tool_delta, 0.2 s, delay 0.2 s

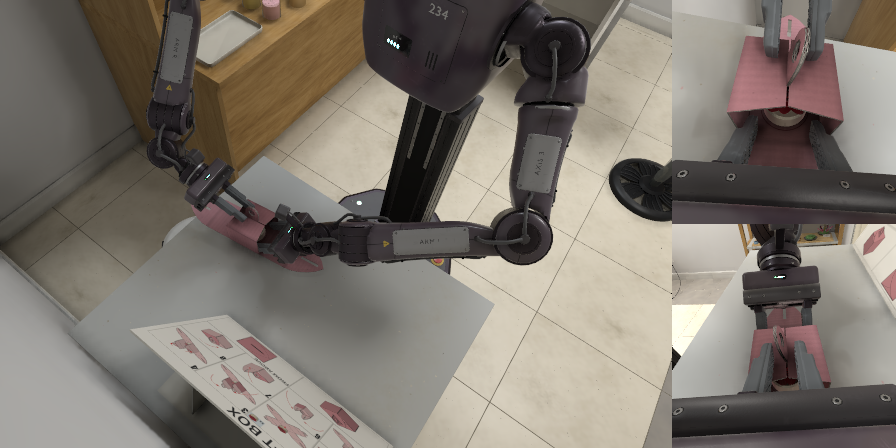R -155 857 554, 80 42 -44, -48 1 -88, 22. L -109 921 528, -67 64 37, 49 0 87, 55. Base. Camera 938, 5 85 52, 100 -6 0

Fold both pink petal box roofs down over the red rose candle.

R499500500500500500478 L498500501500499500500 B500500500
